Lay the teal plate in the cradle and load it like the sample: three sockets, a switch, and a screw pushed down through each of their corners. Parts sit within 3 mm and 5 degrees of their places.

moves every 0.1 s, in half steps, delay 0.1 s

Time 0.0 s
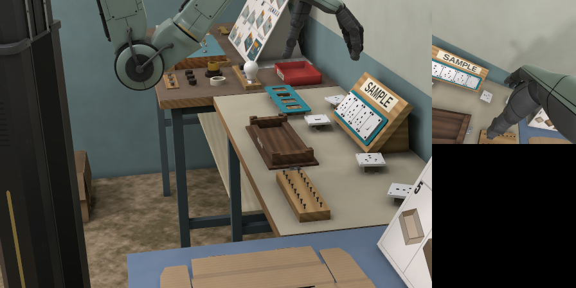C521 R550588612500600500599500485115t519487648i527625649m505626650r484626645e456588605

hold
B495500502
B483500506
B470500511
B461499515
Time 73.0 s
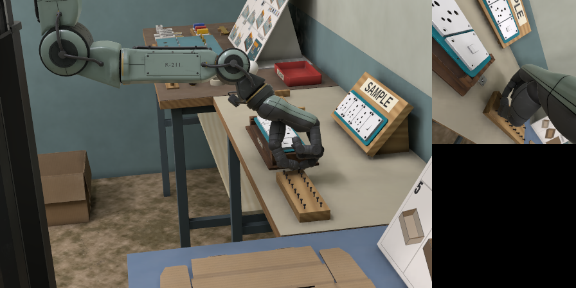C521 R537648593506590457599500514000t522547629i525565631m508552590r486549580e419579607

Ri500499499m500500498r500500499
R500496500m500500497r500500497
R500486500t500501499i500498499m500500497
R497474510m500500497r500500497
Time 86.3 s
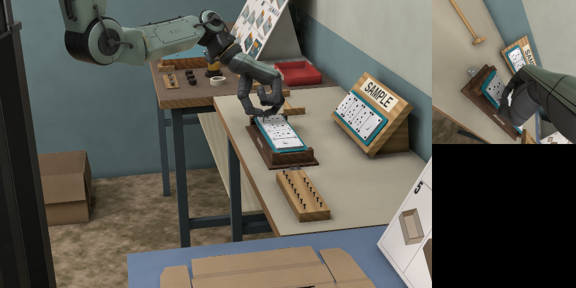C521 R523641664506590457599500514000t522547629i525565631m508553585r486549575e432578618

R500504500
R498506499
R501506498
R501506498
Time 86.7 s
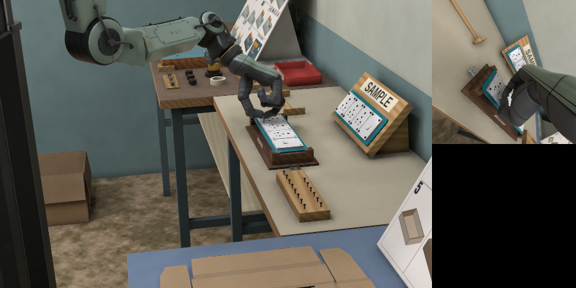C521 R523642664506590457599500514000t522547629i525565631m508553585r486549575e432578618

R501506498
hold
hold
Rt500501500
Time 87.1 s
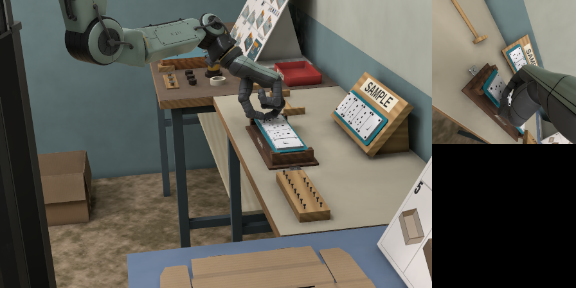C521 R523643664506590457599500514000t522547629i525565631m508553585r486549575e432578619

Ri500499500
Rt500499500i500501500
hold
Rt500499500i500502500
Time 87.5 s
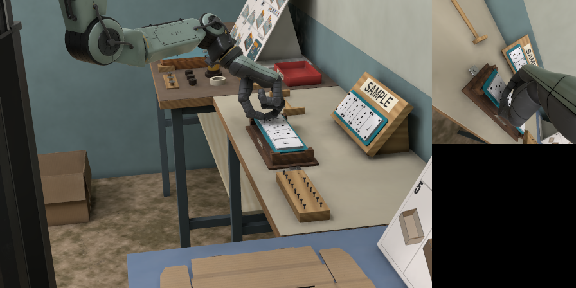C521 R523643664506590457599500514000t522546629i525565631m508553585r486549575e432578618

Rt500498500
Rt500497500i499503500
hold
Rt500499500m500500502r500500502
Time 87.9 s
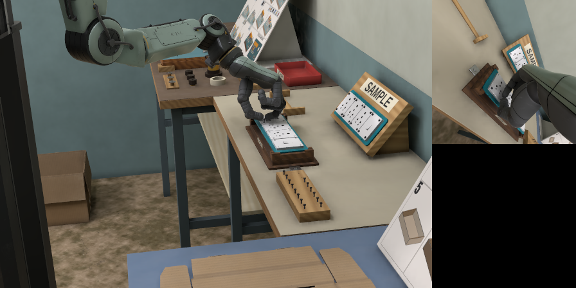C521 R523643664506590457599500514000t522544629i524568631m508553585r486549575e432578618

Ri500501500m500500503r500500503
R500498500r500500503
R500492500m500500503
R498486499r500500501
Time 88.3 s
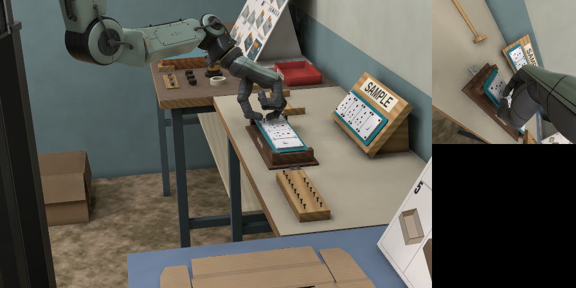C521 R523643664506590457599500514000t522543629i524569631m508552587r486549578e432578618

R492488498
R487494498
R484498497
R484504497r500500501
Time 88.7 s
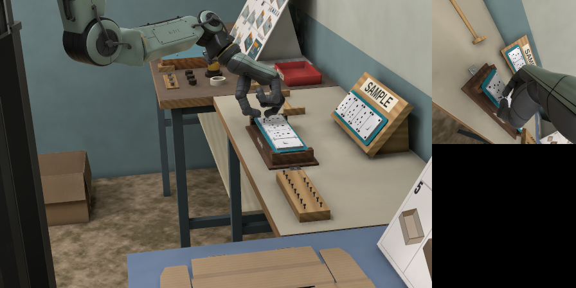C521 R521641663506590457599500514000t522543629i524569631m508552589r486549579e430578617

R490512497
R498516499
R500516500
R498518499
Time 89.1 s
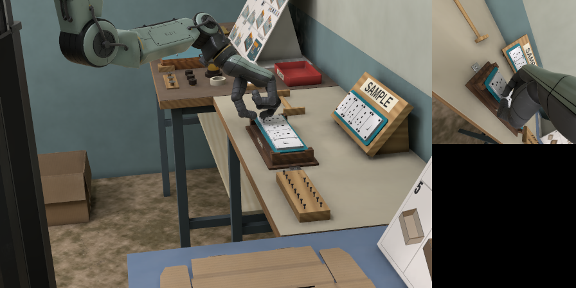C521 R520642663507590457599499514000t522543629i525568629m508552589r486549580e429578617

R497516496
R498512495i499504504
R499504493
R501494489i499504504
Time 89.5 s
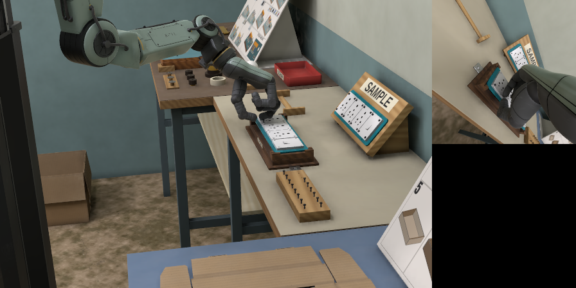C521 R519644664507590457599499514000t522543629i525567629m508552589r486549580e429578617

R506488465i499504503
R514488435
R518496409
R522498400i500499499
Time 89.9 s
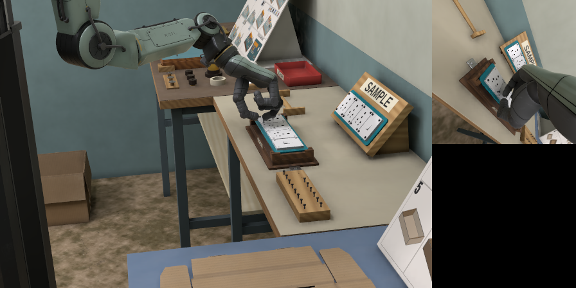C521 R522641654506590457599500514000t522543629i524571632m508552589r486549580e425579611

R524500396
R525502399
R523502398i500499499
R524500396
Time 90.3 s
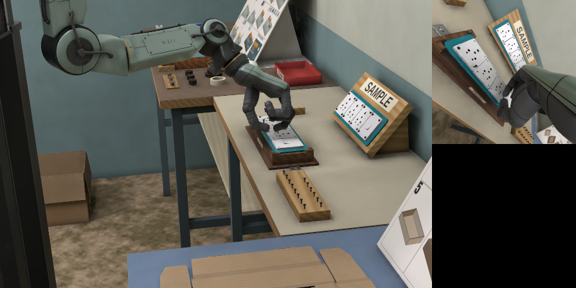C521 R526641634505590457599501514000t522543629i524570631m508552589r486549580e420579607

R524500396
R524500396
R524502396
R524502396
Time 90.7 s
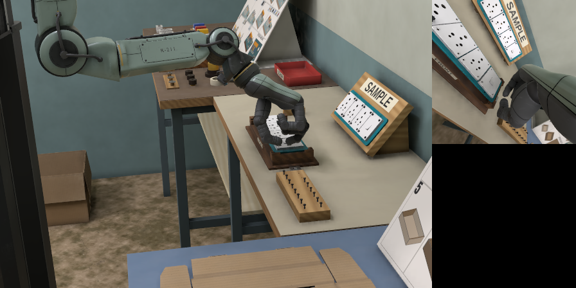C521 R532642609506590457599501514000t522543629i524569631m508552589r486549580e416579606

R524500396
R524502400
R520508418
R513514442
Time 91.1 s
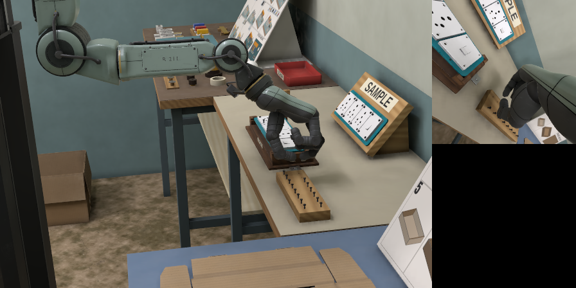C521 R537642587506590457599500514000t522543629i524569631m508552589r486549580e420579607

R506510470
hold
hold
hold
